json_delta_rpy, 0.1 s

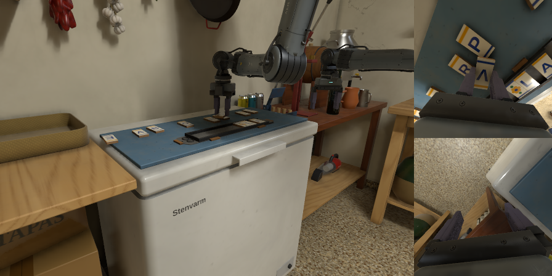R 463 -15 64, 0 0 -100, 0 100 0, 94. L 371 447 51, 0 0 -100, -39 -92 0, 34. Base. Camera -629 492 271, 95 2 -31, 2 -100 0

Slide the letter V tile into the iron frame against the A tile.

{"left": {"position": {"x": 1.5, "y": -17.1, "z": -0.1}, "rotation": {"roll": 0.2, "pitch": 0.0, "yaw": -9.9}, "grip": 0.32}}
